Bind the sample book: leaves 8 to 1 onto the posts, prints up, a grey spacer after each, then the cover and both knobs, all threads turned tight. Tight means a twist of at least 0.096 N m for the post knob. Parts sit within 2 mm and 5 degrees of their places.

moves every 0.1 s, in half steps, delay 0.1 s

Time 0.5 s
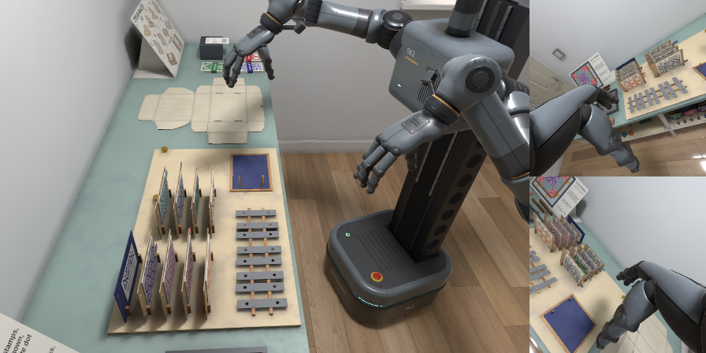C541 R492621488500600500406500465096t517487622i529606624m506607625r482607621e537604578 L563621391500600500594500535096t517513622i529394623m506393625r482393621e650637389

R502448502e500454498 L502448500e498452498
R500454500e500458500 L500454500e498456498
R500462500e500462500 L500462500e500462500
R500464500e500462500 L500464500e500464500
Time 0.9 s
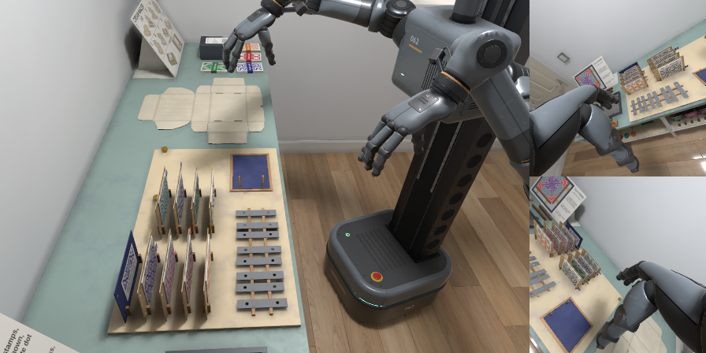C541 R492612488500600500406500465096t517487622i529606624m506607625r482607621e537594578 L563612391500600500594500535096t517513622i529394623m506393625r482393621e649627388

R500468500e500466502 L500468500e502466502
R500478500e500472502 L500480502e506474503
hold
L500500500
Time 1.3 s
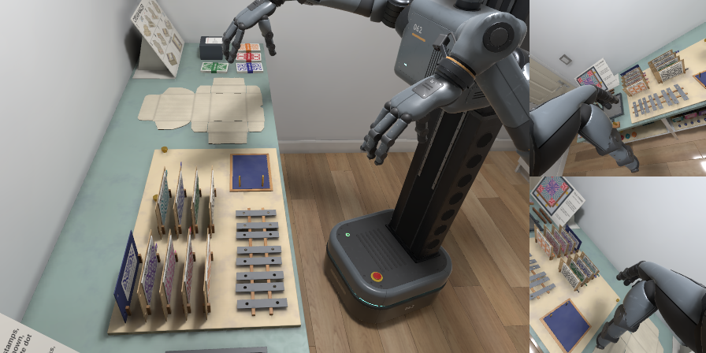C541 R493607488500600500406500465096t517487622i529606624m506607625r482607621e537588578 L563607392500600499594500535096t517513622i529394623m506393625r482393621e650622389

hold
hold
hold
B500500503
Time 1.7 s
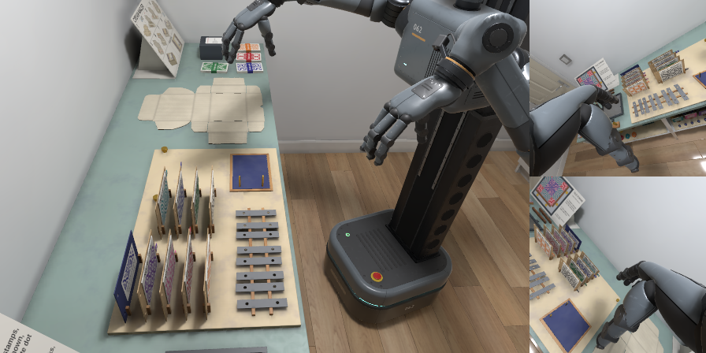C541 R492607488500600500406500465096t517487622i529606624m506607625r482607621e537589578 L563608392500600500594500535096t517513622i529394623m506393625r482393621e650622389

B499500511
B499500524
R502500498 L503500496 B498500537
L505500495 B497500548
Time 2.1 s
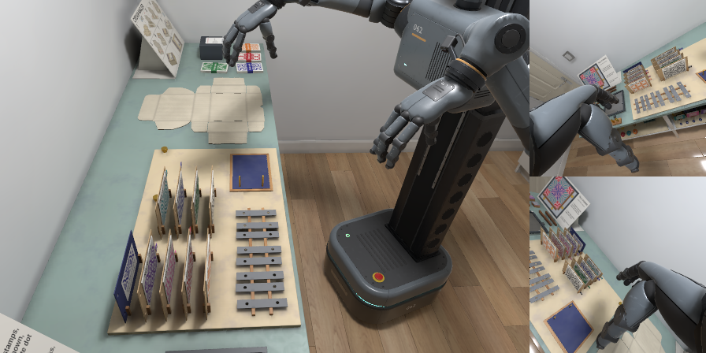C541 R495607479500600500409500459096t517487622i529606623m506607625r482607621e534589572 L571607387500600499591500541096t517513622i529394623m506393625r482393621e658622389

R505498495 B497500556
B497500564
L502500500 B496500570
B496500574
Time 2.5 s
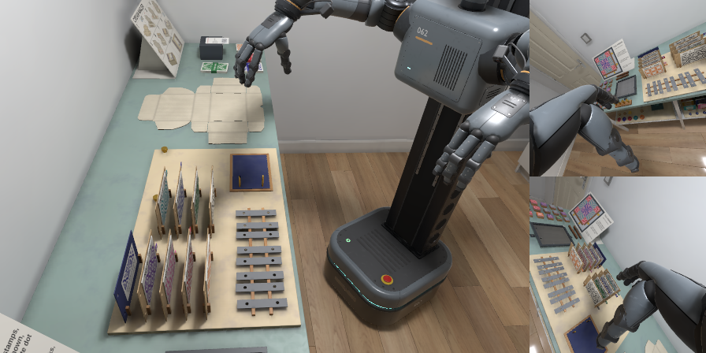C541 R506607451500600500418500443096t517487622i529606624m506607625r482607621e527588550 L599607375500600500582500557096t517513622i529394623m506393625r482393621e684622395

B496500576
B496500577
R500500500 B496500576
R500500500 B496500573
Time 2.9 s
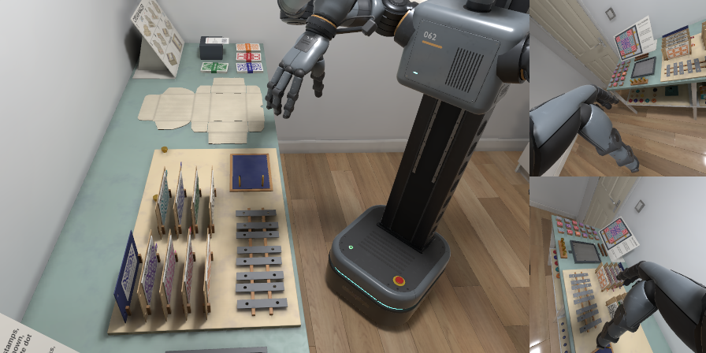C541 R530607418500600500435500424096t517487622i529606624m506607625r482607621e524589522 L639608369500600500565500576096t517513622i529394623m506393625r482393621e712622407

B496500567
B496500559
B497500549
R497500504 L498498502 B498500538
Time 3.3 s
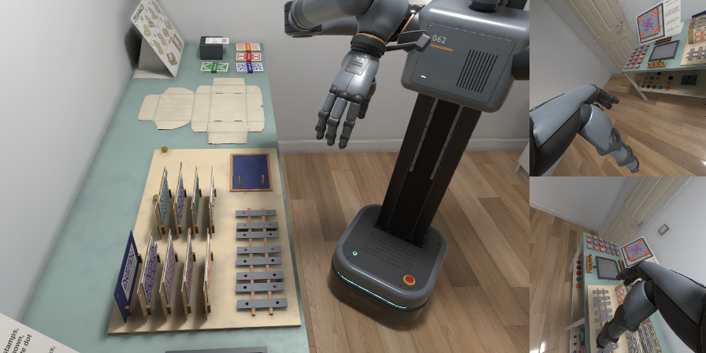C541 R548607401500600500448500414096t517487622i529606624m506607625r482607621e526588500 L664607370500600500552500585096t517513622i529394623m506393625r482393621e733623422

L496498501 B499500527
R496500501 B499500516
R496500501 L494500501 B501500503
B510500489
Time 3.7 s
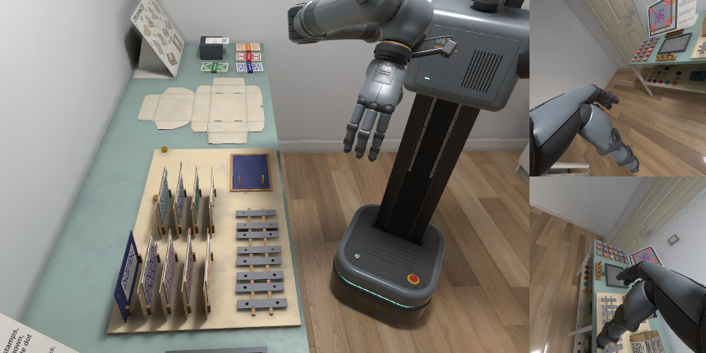C541 R554607396500600500453500412096t517487622i529606624m506607625r482607621e528588493 L671607371500600499547501588096t517513622i529394623m506393625r482393621e738622426

B523499475
R491504494 L493502493 B535499461
R487508492 B546498450
B554497442
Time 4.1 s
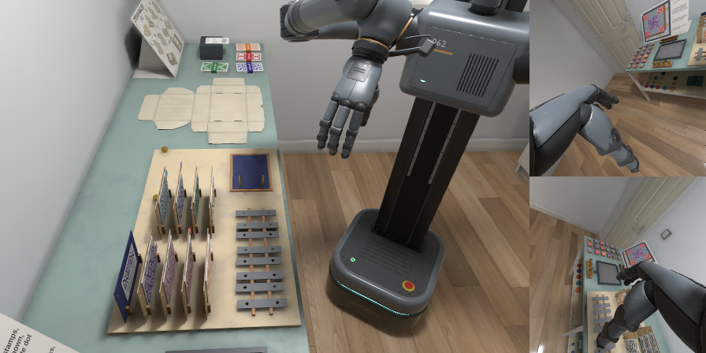C541 R535607395500600500444500417096t517487622i529606624m506607625r482607621e518589494 L649607358500600499556501583096t517513622i529394623m506393625r482393621e721622406

L494500499 B559496437
R497500504 B561496436
B560496439
B555497444
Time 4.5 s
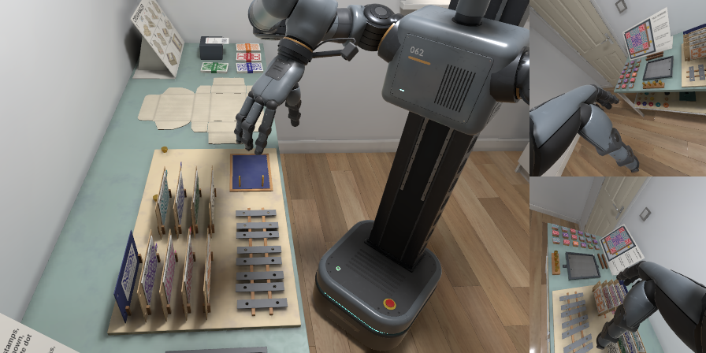C541 R494608399500600500427500431096t517487622i529606623m506607625r482607621e501589499 L596608337500600500573500569096t517513622i529394623m506393625r482393621e683622372

B549497451
B539498461
R506496503 B527499473
B514499488
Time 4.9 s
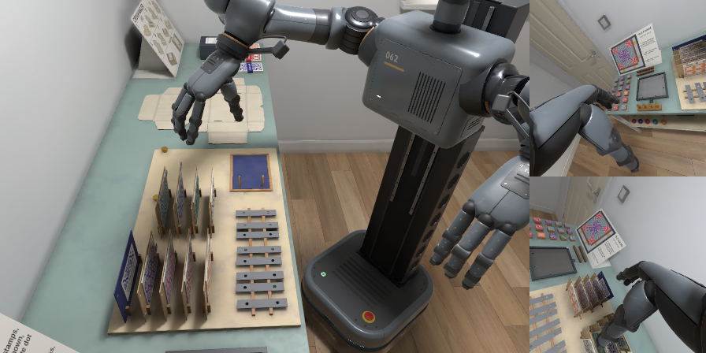C541 R473608403501600500421500439096t517487622i529606623m506607625r482607621e491589503 L569608332501600500579500561096t517513622i529394623m506393625r482393621e654622354

R512494500 L512496502
hold
R506496501
hold
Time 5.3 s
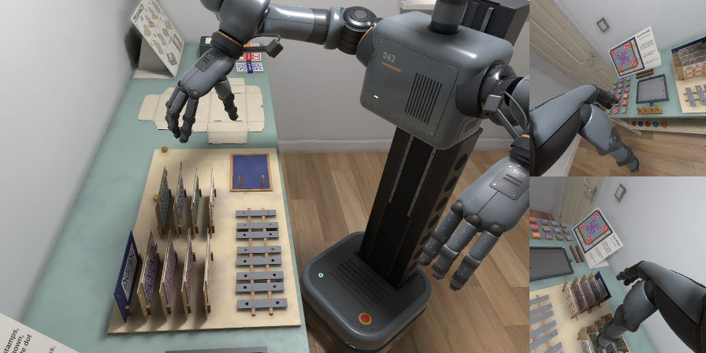C541 R475607403500600500421500439096t517487622i529606623m506607625r482607621e490589502 L570607331500600499580501561096t517513622i529394623m506393625r482393621e653622354

hold
hold
hold
hold
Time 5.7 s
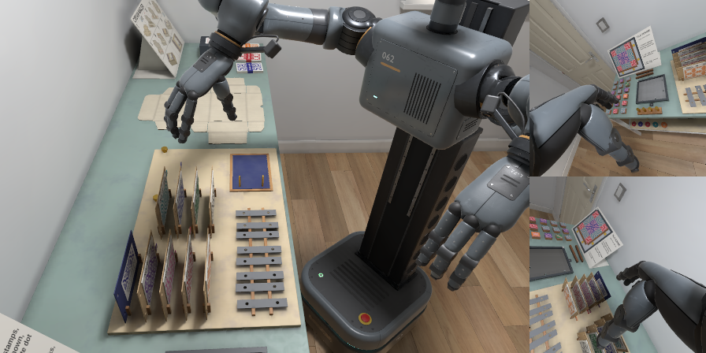C541 R474607403500600500420500439096t517487622i529606623m506607625r482607621e490589503 L569607331500600500580500560096t517513622i529394623m506393625r482393621e653622354

hold
hold
hold
Rr501490501
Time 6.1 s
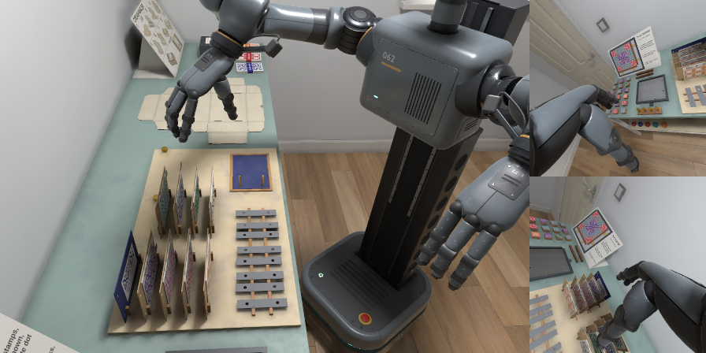C541 R474607403500600500420500439096t517487622i529606623m506607625r482607621e490589503 L569607331500600500580500560096t517513622i529394623m506393625r482393621e653622354

Rr504458495
Rr505437468
Rr503450449
Rr501478455
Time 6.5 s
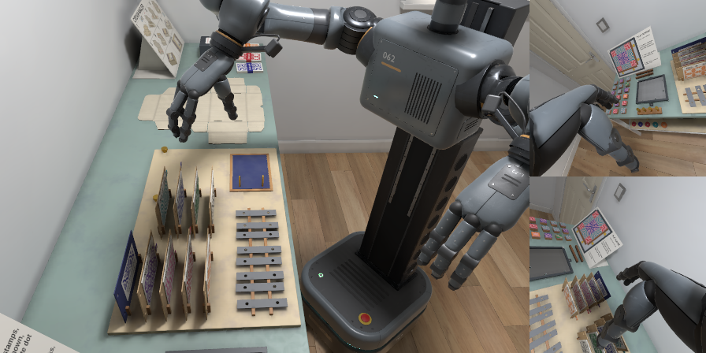C541 R474607403500600500420500439096t517487622i529606623m506607625r487540581e490589503 L569607331500600500580500560096t517513622i529394623m506393625r482393621e653622354

hold
Rr500500492
hold
hold
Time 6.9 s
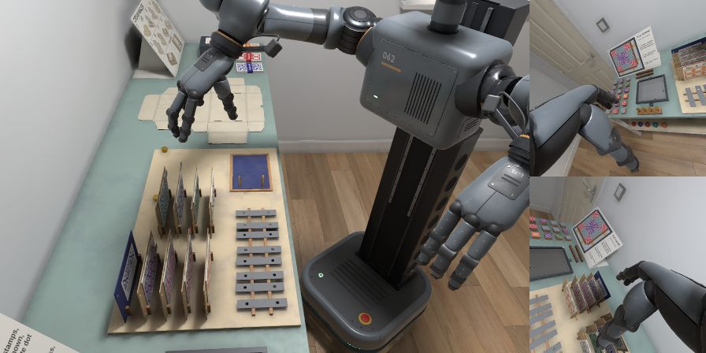C541 R474607403500600500420500439096t517487622i529606623m506607625r487540567e490589503 L569607331500600500580500560096t517513622i529394623m506393625r482393621e653622354

R505502495496500497500
R512504488491502490500
R519506481486504484500e500506502
R526504476481506479500e500504502
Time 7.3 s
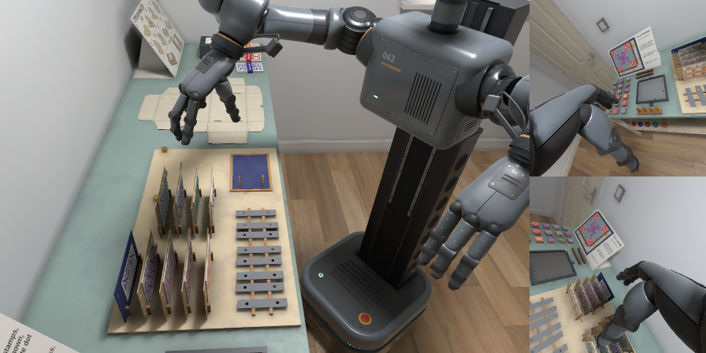C541 R477608400509599492419502441096t517487622i529606623m506607625r487540567e490590503 L569607331500600500580500560096t517513622i529394623m506393625r482393621e653622354

R535504469478506472500e499512504
R543504462473508465500e498516498
R547500459469514456500e499516504
R554494456466516448500e500516502
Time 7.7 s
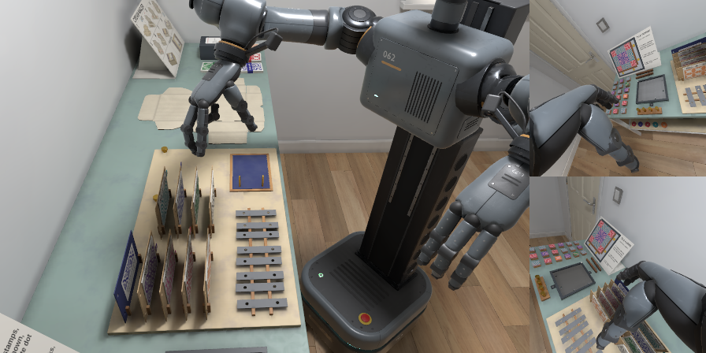C541 R488608390534589470417514446096t517487622i529606623m506607625r487540567e490592503 L569608331500600500580500560096t517513622i529394623m506393625r482393621e653622354

R556484455465520440500e500524502
R555472452463524429500e499528504
R550464454463528419500e500526502
R541454458464530409500e501530506
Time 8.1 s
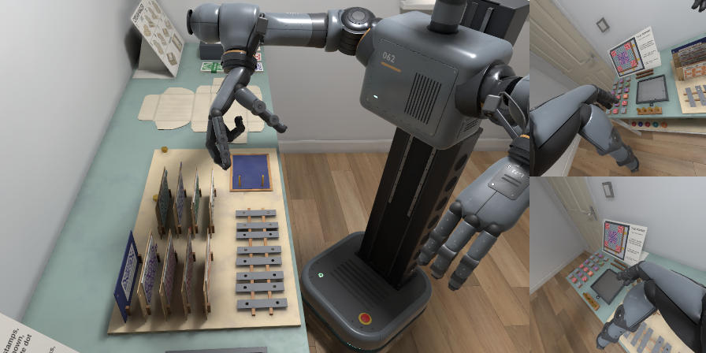C541 R499602380562555444422541453096t517487622i529606623m506607625r487540567e490597503 L569607331500600500580500560096t517513622i529394623m506393625r482393621e653622354

R525444461468534399500e501532504
R506438466472536390500e502532502
R485438471475536380500e503536507
R461438475476538372500e503534505
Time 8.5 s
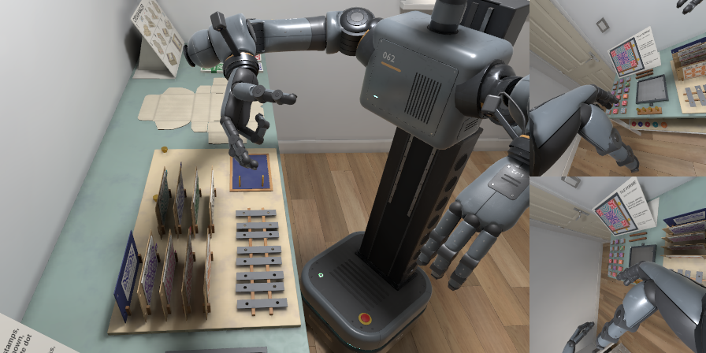C541 R501586372560486421462581456096t517487622i529606623m506607625r487540567e490604503 L569607331500600500580500560096t517513622i529394623m506393625r482393621e653622354

R438448484479538367500e505536507
R416462490482538361500e505534505
R401480496485536358500e505530505
R393500499485534358500e504524501
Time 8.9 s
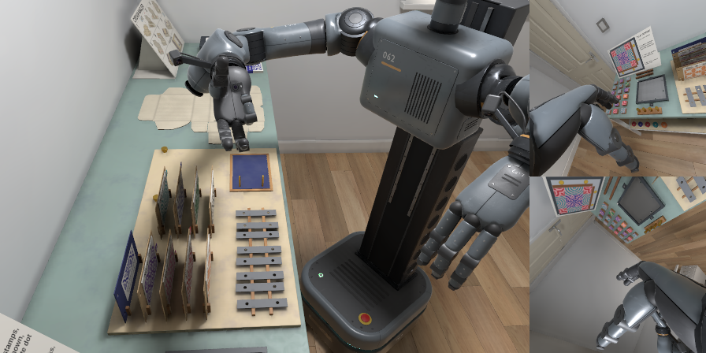C541 R478576369483444419544569443096t517487622i529606623m506607625r487540567e491610504 L569607332500600499580500560096t517513622i529394623m506393625r482393621e653622354

R390520502483532357500
R393536507483532357500
R403550510482532361500
R417560511479534367500
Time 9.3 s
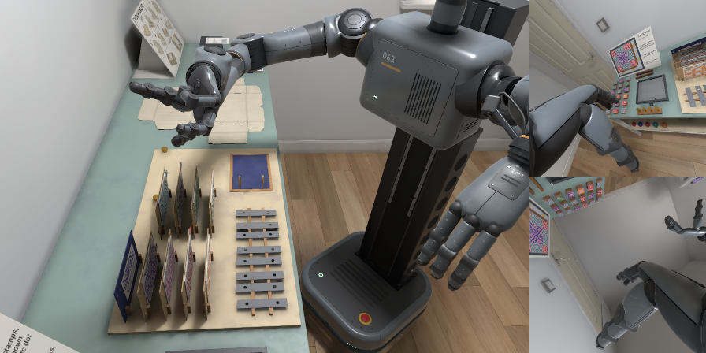C541 R453586371423488437564494423096t517487622i529606623m506607625r487540567e491613504 L569607331500600499580500560096t517513622i529394623m506393625r482393621e653622354

R431568511478536373500e501502492
R448574510477536379500e500496490
R460572512478540387500e498488488
R471572514479542393500e498488488
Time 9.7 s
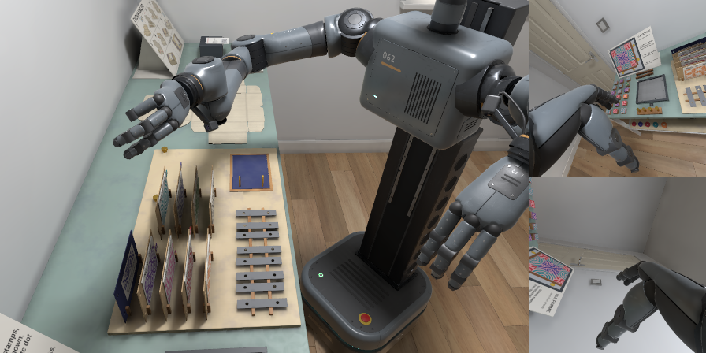C541 R442605374426551456509443418096t517487622i529606623m506607625r487540567e492613501 L569607331500600499580500560096t517513622i529394623m506393625r482393621e653622354

R481570517480544401500e498486489
R491570519482546410500e498484489
R499566520485548418500e498484488
R505564521488548427500e498484488
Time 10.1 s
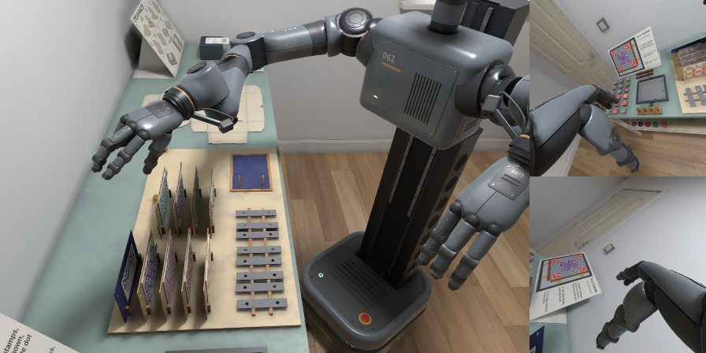C541 R441620378455583466450445433096t517487622i529606623m506607625r487540567e491610499 L569607331500600499580500560096t517513622i529394623m506393625r482393621e653622354

R508558524490548436500e499486492
R510552526491548444500e499490492
R512548524494544452500e499490492
R512542524497540459500e499490492
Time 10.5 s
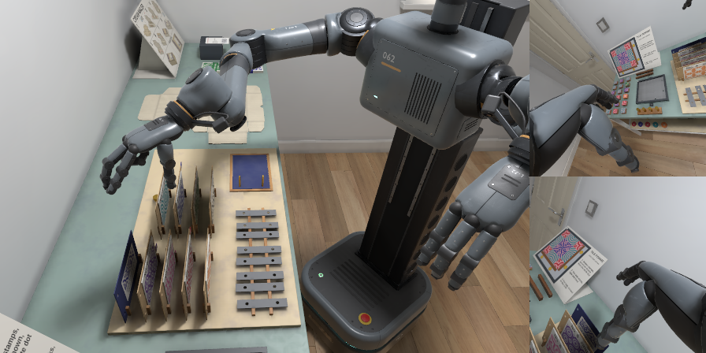C541 R445633385486594470410475465096t517487622i529606623m506607625r487540567e491608497 L569607331500600500580500560096t517513622i529394623m506393625r482393621e653622354

R514536523500536465500e499490492
R515530521501532472500e499490492
R511524518502528478500e499490492
R508518515503522482500e501496494
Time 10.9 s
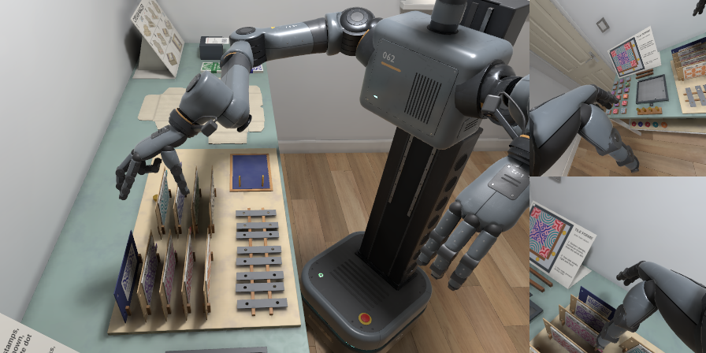C541 R448639389497596471401493485096t517487622i529606623m506607625r487540567e491606496 L569607331500600499580500560096t517513622i529394623m506393625r482393621e653622354

R506514511502516488500e501498496
R505508507501510492500
hold
hold
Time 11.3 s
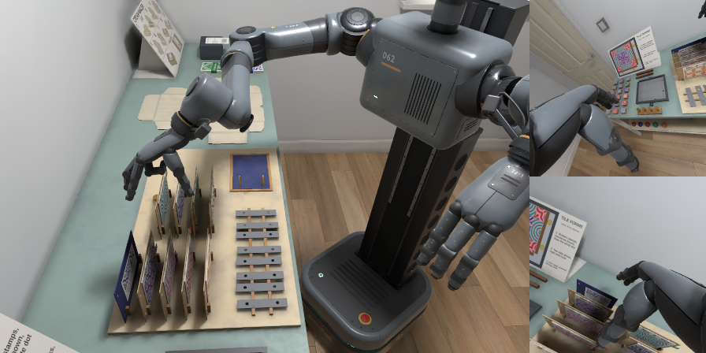C541 R449641390501596472400499494096t517487622i529606623m506607625r487540567e491606495 L569607331500600500580500560096t517513622i529394623m506393625r482393621e653622354

hold
Lm500502500
Lm500519499r501511502
Lm500544486r504542495
Li500501500m500555464r505563468
Lm500540458r503550450
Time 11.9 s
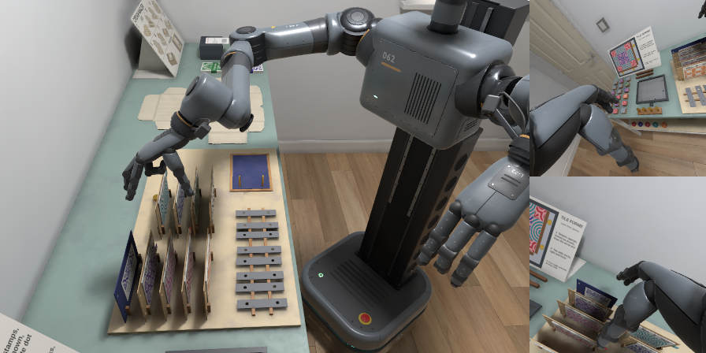C541 R449641390501596473400499494096t517487622i529606623m506607625r487540567e491606495 L569607331500600500580500560079t517513622i529395624m506439609r486438613e653622354

Lm500517470r501522457
hold
Lm500501494r500501493
Rt500501500 Li500501501m500500495r500500495
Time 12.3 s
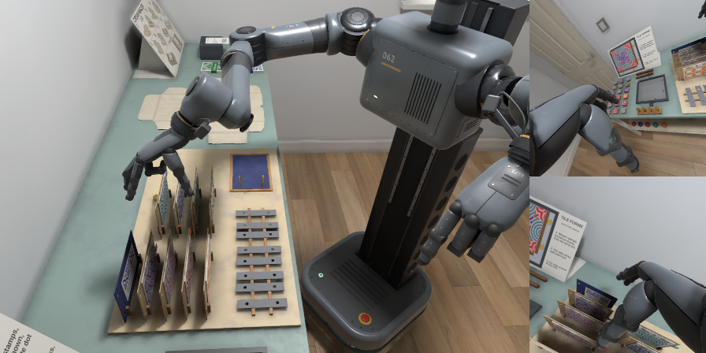C541 R449641390501596473400499494096t517487622i529606623m506607625r487540567e491606495 L569607331500600499580500560071t517513622i529395624m506456579r487460571e653622354

R500502502t500506502i499494501m500494500 L498504502500502500500t500494502i499511502
Rt500511502i499489501m500488500 L491510505500508500500t500489502i498516500r500499498e508496501
R500506500t500514501i499489500m500488500 L480522511500518500500t500488501i499513498e518490503
R500510500t500511500i499488500m500488500 L467538515500528500500t500489499i499510492e512500504
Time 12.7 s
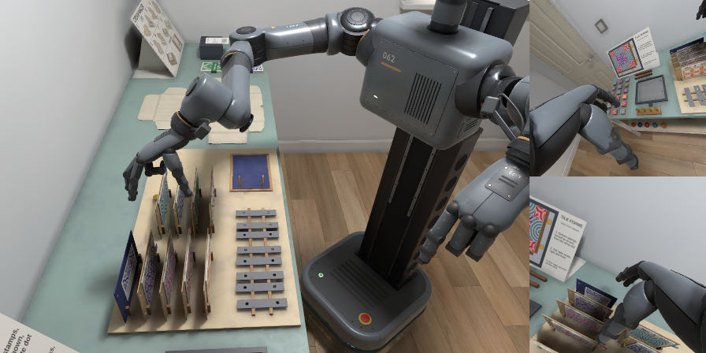C541 R449642391501596473400499494081t517498624i528595625m506596625r487540567e491606495 L567610333500600499584500555053t517503624i527411624m506456575r487460567e655621354

R500514500t500509499i499488500m500488500 L458548519500534500500t500490494i499511486
R500516500t500511500i499487500m500488500 L456552521500536500500t500488487i499511487
R500516500t500514500i499488500m500488500 L456552521500538500500t500489485i499510492
R500514500t500512500i499488500m500488500 L456552521500538502500t500490490i499510498
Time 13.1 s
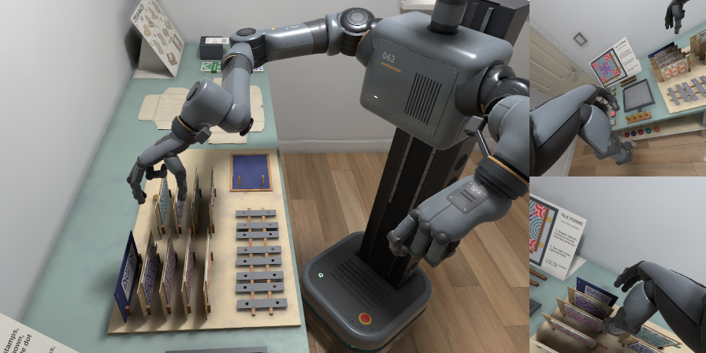C541 R449645391501596473400499494056t517509624i527581625m506583625r487540567e491607495 L559620336501600499594500534033t517489615i527424610m506456575r487460567e653625355

R500514500t500510500i499488500m500488500 L458552521502538502500t500490496i499505500
R500516500t500509500i499488500m500488500 L458552519502538500500t500490499i499505500e469532505
R500516500t500509500i499493500m500489500 L456552519500536500500t500496500e465528504
R500516500t500510500i500495500m500495500 L454552521500536500500e467520503
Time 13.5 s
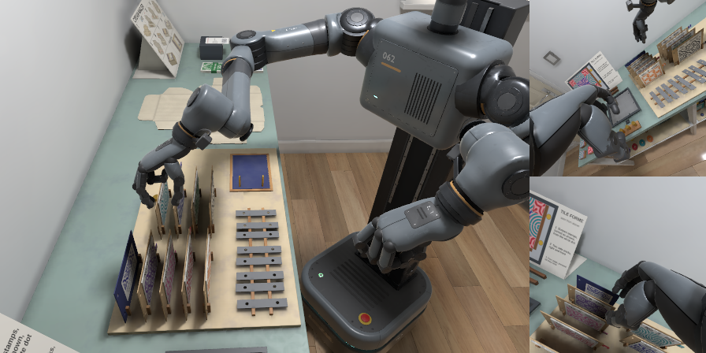C541 R449648391501596473400499494028t517523624i525566625m506568625r487540567e491609495 L549631341500600500600500505017t517477608i526432609m506456575r487460567e647631355

R500514500t500500499i500499500 L456550521500538502500t500499500e469518503
R500514500t500503499i500495499m500497499r500500499 L458550521500538502500t500498499
R500514500t500502500i500498500m500498500r500501500 L458550521500536502500t500501499i500501499
R500516500t500502500i500499500m500499500 L456552521500536500500t500499499i500503499m500500499r500500499
